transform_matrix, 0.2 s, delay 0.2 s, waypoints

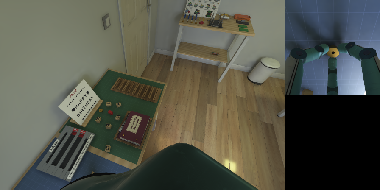R 212 133 19, 0 0 -100, -98 20 0, 22, tips 0 -17 153, 18 10 153, -17 10 153. Base. Head -52 52. Camera 77 -59 769, 39 -49 -78, -78 -62 0
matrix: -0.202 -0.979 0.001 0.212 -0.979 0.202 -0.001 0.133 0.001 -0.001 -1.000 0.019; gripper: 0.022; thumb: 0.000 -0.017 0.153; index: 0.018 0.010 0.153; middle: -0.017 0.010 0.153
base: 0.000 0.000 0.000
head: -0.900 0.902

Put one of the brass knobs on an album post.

matrix: -0.215 -0.977 0.000 0.211 -0.977 0.215 0.006 0.133 -0.006 0.002 -1.000 0.019; gripper: 0.004; thumb: 0.000 -0.005 0.147; index: 0.002 0.001 0.144; middle: -0.001 0.001 0.144
head: -0.890 0.899
